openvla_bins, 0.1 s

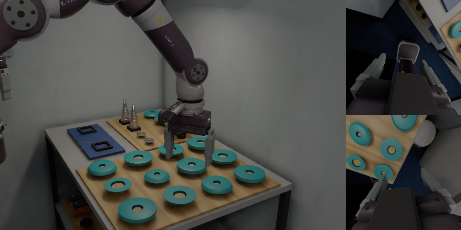R 40 105 872, -1 94 33, 92 14 -37, 94. L -557 -67 1073, -1 94 33, 92 14 -37, 94. Base. Camera 579, 1 -94 -33

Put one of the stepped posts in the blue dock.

128 128 128 128 128 128 255 128 128 128 128 128 128 255 136 131 121
